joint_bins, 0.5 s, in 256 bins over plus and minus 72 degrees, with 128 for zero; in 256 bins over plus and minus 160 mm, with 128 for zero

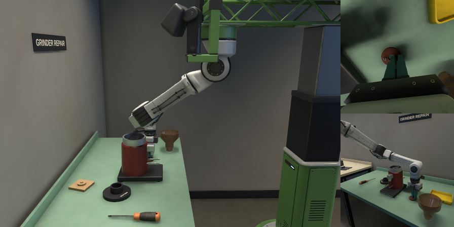R joints 13 54 91 67 -57 -76 102, 612 -421 26, 0 1 -100, -12 -99 -1, 7. Torso joints 506. Base. Camera 541 1062 640, -3 -97 -24, -100 3 0

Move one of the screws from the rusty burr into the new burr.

120 132 124 145 128 115 94 0 129 128 128 128
